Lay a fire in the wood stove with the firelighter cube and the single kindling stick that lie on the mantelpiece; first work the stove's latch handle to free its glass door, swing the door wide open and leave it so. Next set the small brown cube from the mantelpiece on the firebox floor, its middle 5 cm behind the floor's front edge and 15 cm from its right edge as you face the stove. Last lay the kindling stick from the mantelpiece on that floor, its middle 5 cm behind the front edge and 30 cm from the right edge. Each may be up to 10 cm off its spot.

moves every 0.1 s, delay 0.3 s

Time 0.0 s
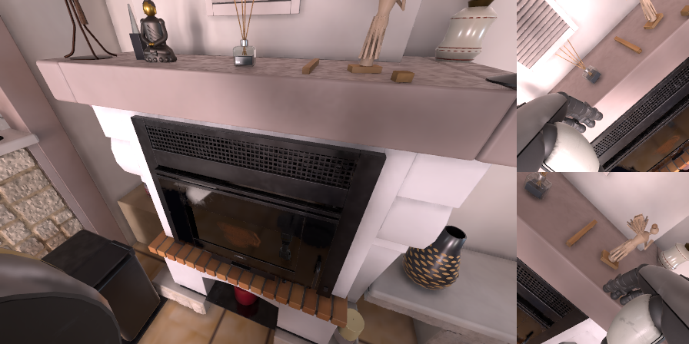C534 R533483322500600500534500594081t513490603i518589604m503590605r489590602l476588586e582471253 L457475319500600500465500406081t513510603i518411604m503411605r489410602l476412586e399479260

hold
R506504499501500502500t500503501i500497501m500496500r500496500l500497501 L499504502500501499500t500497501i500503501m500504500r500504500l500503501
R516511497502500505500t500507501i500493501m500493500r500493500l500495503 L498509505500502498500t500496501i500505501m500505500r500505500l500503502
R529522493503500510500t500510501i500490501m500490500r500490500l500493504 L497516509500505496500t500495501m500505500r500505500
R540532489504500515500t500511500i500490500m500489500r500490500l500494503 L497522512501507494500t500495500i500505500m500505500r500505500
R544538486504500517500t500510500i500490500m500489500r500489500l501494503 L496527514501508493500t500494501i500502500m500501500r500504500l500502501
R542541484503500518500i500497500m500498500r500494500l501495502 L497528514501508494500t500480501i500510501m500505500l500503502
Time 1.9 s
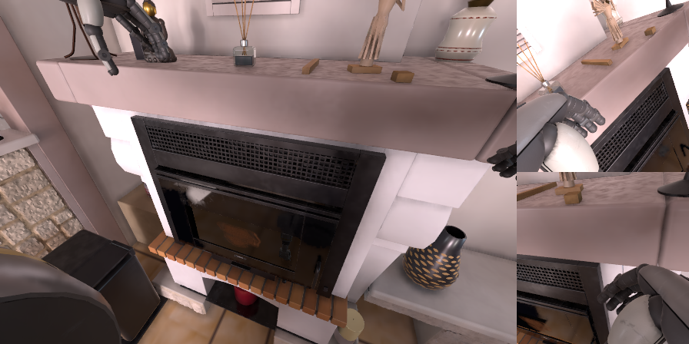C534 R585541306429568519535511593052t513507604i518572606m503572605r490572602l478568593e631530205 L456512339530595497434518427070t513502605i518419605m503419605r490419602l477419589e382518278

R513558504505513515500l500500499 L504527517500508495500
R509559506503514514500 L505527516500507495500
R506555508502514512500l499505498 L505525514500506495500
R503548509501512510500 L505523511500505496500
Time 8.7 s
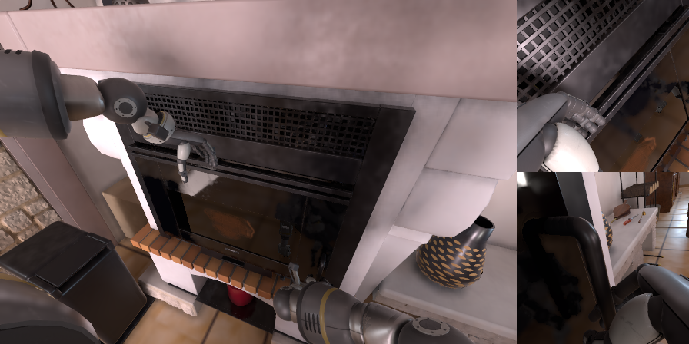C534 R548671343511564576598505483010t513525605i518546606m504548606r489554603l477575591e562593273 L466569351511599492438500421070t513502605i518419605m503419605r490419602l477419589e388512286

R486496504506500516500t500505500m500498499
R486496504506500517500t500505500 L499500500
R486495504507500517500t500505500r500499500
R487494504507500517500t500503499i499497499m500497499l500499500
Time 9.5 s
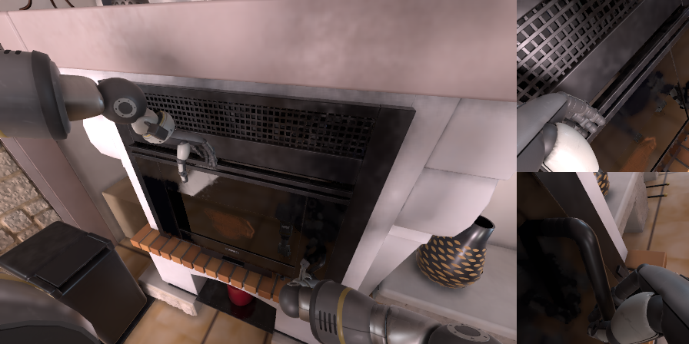C534 R538667347485548586585551487000t512535604i518544606m503544606r489554603l477575592e571592271 L466569351511599492438500421070t513502605i518419605m503419605r490419602l477419589e388512286

R489490502506499517500t506528481m500489494r501492497
R491490501506499515500
R493491501505500513500t507528481i497479488l500499500
R496494499503500509500
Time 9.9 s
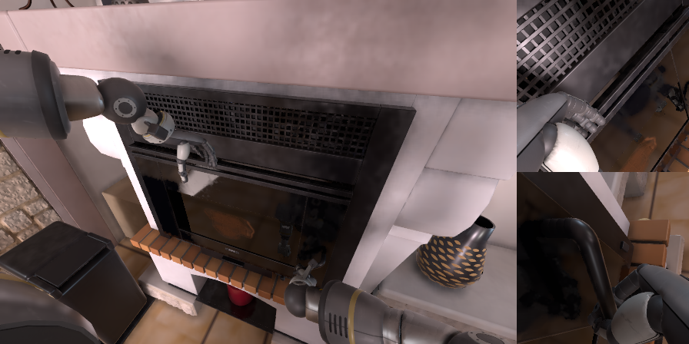C534 R534664349475535590570571492000t512540602i518541605m504542605r490554602l477572592e576592268 L466569351511599492438500421070t513502605i518419605m503419605r490419602l477419589e388512286

R497497498502500505500
R499499498
hold
hold
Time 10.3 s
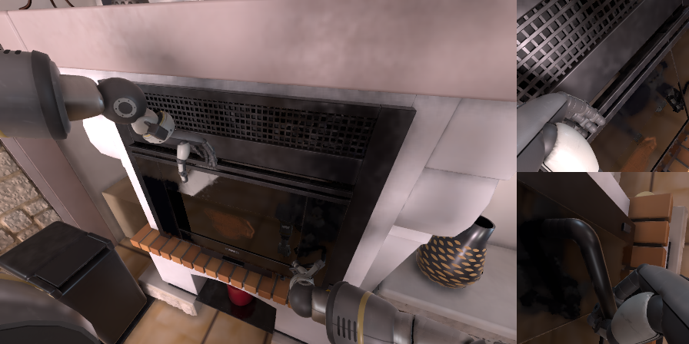C534 R531661349470527592559580496000t511540602i518541605m504542605r489554602l477572592e579593266 L466569351511599492438500421070t513502605i518419605m503419605r490419602l477419589e388512286

R497499494
R495499489500502500500
R491499480500503501500
R486499470500504501500t507530479r500495498
R480500459499506501500i497479488
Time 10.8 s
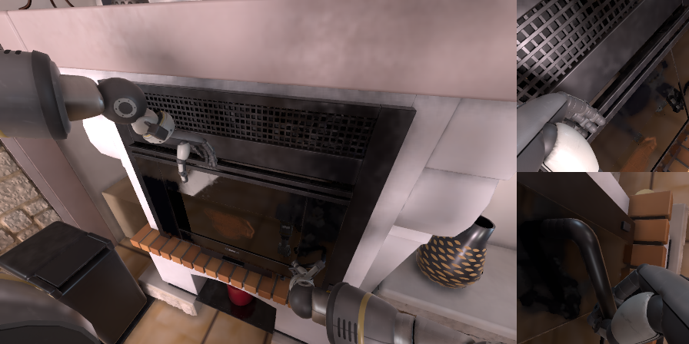C534 R531660349470525592558581497000t512540602i518541605m504542605r489554602l477571592e579593266 L466569351511599491438500421070t513502605i518419605m503419605r490419602l477419589e388512286

R478500458500508500500
R479500462500509500500i497480489
R477500462500509500500r501495499
R475500462500508500500
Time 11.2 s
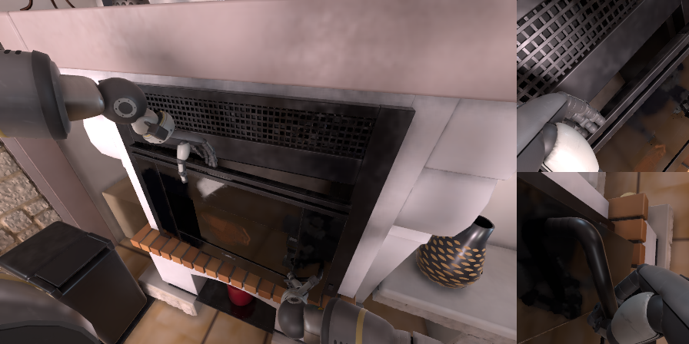C534 R525660338477526594558581492000t511541602i518541605m504542605r489555602l476571592e579596263 L466569351511599492438500421070t513502605i518419605m503419605r490419602l477419589e388512287

R475500463500508501500
R477500469500508501500
R480500474500506500500
R484500480501505500500
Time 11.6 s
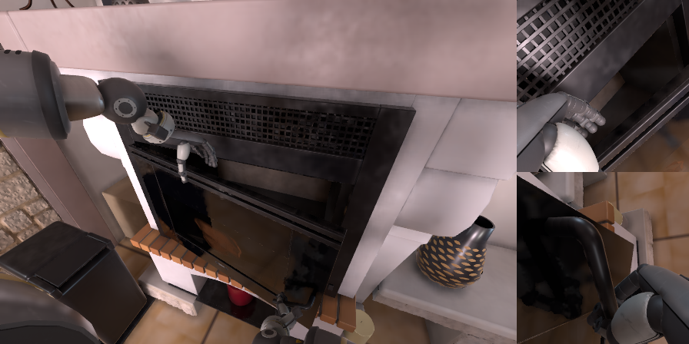C534 R516660322488526596556581485000t511541602i518541605m504542605r489555602l476571592e573603258 L466569351511599492438500421070t513502605i518419605m503419605r490419602l477419589e388512286

R487500484501504500500
R492500490
R495500493500501500500
R498500497
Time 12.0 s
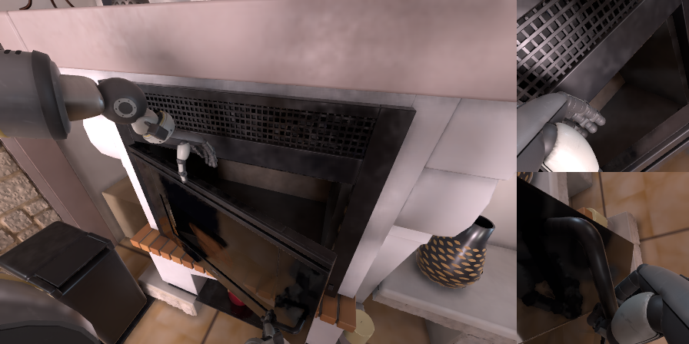C534 R509660312496525597555581481000t511541602i518541605m504542605r489554602l476571592e565608253 L466569351511599492438500421070t513502605i518419605m503419605r490419602l477419589e388512286

hold
Rr500495498
hold
Rt506523486i498485492m500492496r500496499
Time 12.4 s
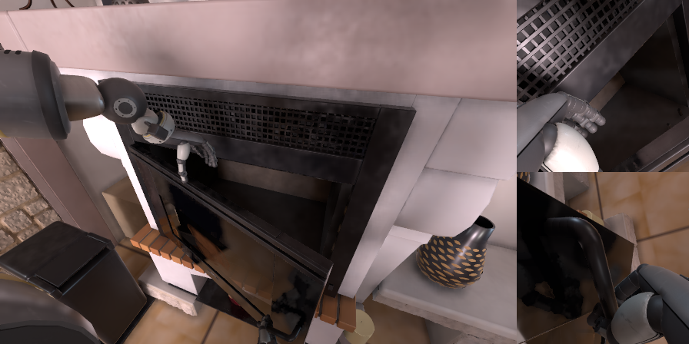C534 R506660309499525597554581479000t511541602i518541605m504542605r489554602l476571592e563609252 L466569351511599492438500421070t513502605i518419605m503419605r490419602l477419589e388512286

R500500499t502508496i499495498m500497499r500499500 L500504499501500502500
R500499498t500499500i500501500m500501500r501500500 L500508498502499504500
R500499497r500501500l500501500 L500513497503499506500
R500499497t501500500m500501500r500501500l500502500 L499516497503499507500
R500499495t501500500i500500499m500501500r500501500 L499519497502499507500
R500499493t500497500i500502500m500503500r500503500l500503499 L500519498502499505500
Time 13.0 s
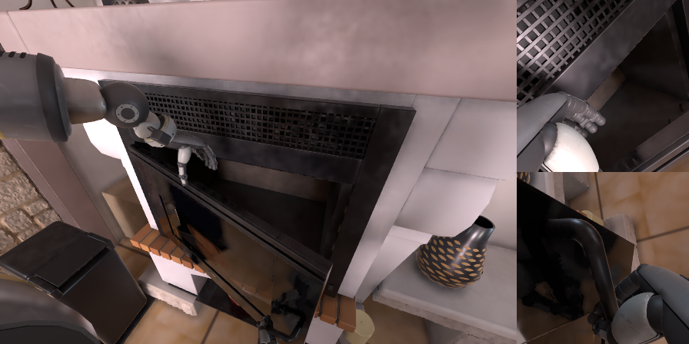C534 R506660308499525597554581479000t511539602i518543605m503543605r489555602l476571592e563609252 L466572351507600493439499421070t513502605i518419605m503419605r490419602l477419589e389510286

R500498488t501491501i500508500m501509500r500507500l500506498 L500519498502500503500
R499496483t502483501i500511500m501509500r500509500l500507497 L500518499
R497495477t502478501i500513500m500512500r500511500l500510496 L500516500
R498495473t501480501i500513500m500513500r500511500l501507497 L500512500
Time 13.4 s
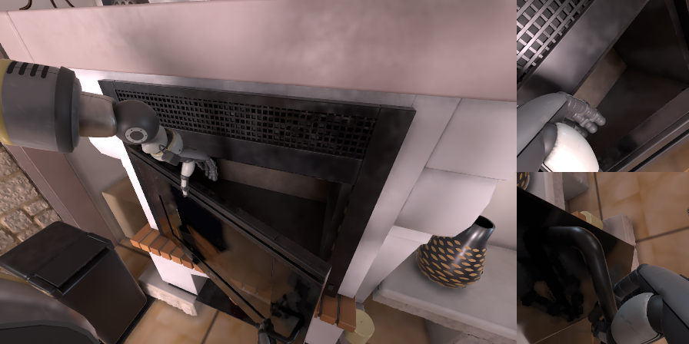C534 R506660307499525597554582480000t511537602i518544605m503545605r489557602l476574592e563610251 L465579350499600496440497420070t513502605i518419605m503419605r490419602l477419589e392507289

R508499470499496500500i499512500m500513500r500511500l500506497 L500509500
R521505469499493499500t500491501i499512500m500512500r500511500l500505497e530496489 L500506500
R534508468499490499500t500492501i500511500m500511500r500511500 L500503500
R539507466498489500500t500490500i500511500m500511500r500510500
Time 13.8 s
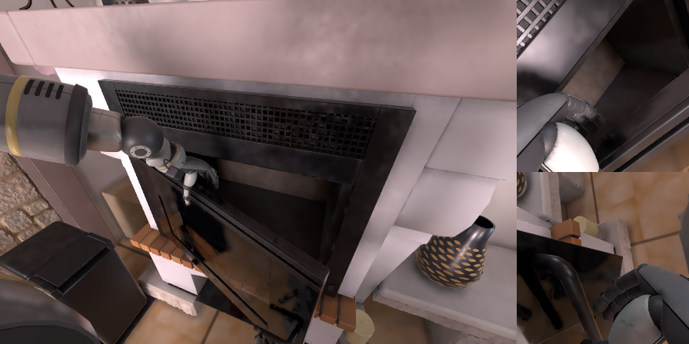C534 R506658296498525597554582480035t513513604i518560605m503561605r489571602l477583588e565611248 L465586349498600497440497420070t513502605i518419605m503419605r490419602l477419589e393509291

R542503464497489501500t500491500i500510500m500510500r500508500 L498500497
R544500464496489502500t500495500r500505500l499503498 L496500495499502501500
R546497466497489502500r500502500 L493500493499503501500
R547494470498489502500r500499500 L491500492499504500500
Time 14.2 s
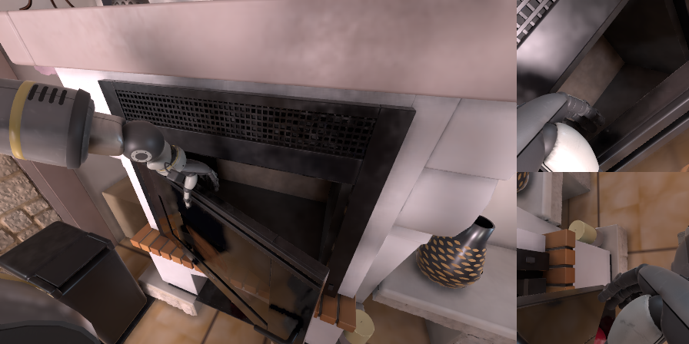C534 R520660282484528595557581486060t513502605i518575605m503575606r489584602l477585587e581608242 L465587349498600497440497420070t513502605i518419605m503419605r490419602l477419589e393509292

R549490475499488502500e552459461 L488500488499505500500
R550486481501487503500r500498500e550452448 L485500485498507501500
R551483492504485502500r500497500e543446452 L480500480498510502500e486502477
R550482504506483500500e533446459 L473502475497511502500e488492471
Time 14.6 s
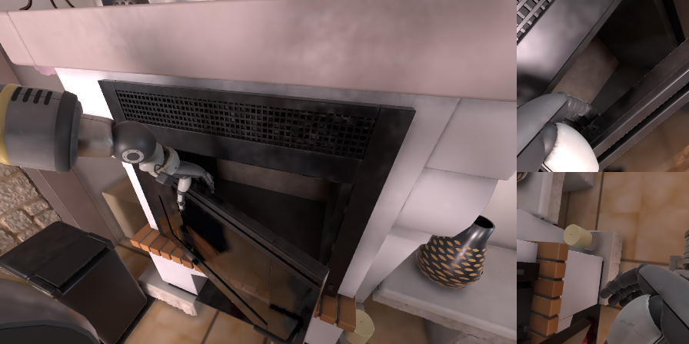C534 R539659268468531589557582492068t513499605i518579605m503579606r489587602l477585587e604596232 L462587346497600496436495423070t513502605i518419605m503419605r490419602l477419589e390511289

R546481512507482498500r500497500e524451464 L464502470497513502500i500502501l501504502e489485466
R542480515506482496500r500497500 L459502470496515502500i500502501e491483463
R539479518506482495500r500497500 L456502472496516503500i500502501l500504502
R535477520505482495500r500497500 L455502475496516503500i500501500l499504502
